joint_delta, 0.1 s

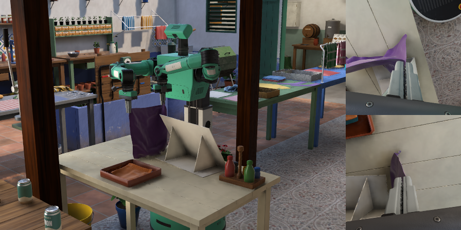R joints 93 -2 -87 57 -89 93 61, 678 99 296, 0 1 -100, -4 -100 -1, 2. L joints 116 35 -108 132 104 -75 150, 391 111 296, -1 2 -100, -85 53 2, 2. Torso joints 701. Base. Camera 2434 1944 887, -74 -63 -24, -65 76 -1

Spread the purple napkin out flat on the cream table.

R486538496542496489503499 L487451488485488522524498 T499 B500500500
